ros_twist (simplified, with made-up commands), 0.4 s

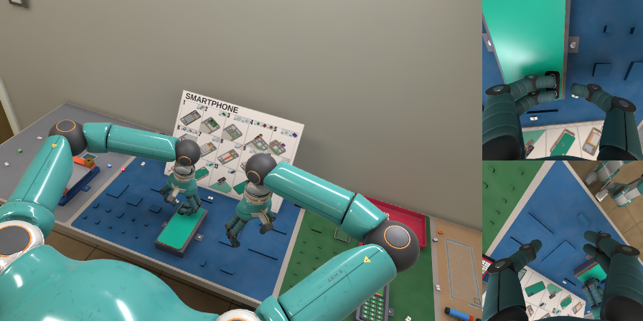R 422 -147 127, 1 1 -100, -73 69 0, 65, tips 0 -42 146, 12 40 146, -12 40 146. L 499 101 36, 0 13 -99, 3 99 13, 20, tips 0 20 129, 12 -17 128, -12 -17 128. Base. Camera -161 -262 881, 73 20 -65, 34 -94 9

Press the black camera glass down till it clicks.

right_twist: {linear: {x: 0.000, y: 0.000, z: 0.000}, angular: {x: 0.00, y: 0.00, z: 0.00}}
right_gripper: {position: 0.065}
right_thumb: {thumb_x: 0.000, thumb_y: 0.000, thumb_z: 0.000}
right_index: {index_x: 0.000, index_y: 0.000, index_z: 0.000}
right_middle: {middle_x: 0.000, middle_y: 0.000, middle_z: 0.000}
left_twist: {linear: {x: 0.000, y: 0.000, z: -0.017}, angular: {x: 0.00, y: 0.00, z: 0.00}}
left_gripper: {position: 0.024}
left_thumb: {thumb_x: 0.000, thumb_y: 0.000, thumb_z: 0.000}
left_index: {index_x: 0.000, index_y: -0.003, index_z: 0.004}
left_middle: {middle_x: 0.000, middle_y: -0.008, middle_z: 0.005}
cmd_vel: {linear: {x: 0.000, y: 0.000}, angular: {z: 0.000}}
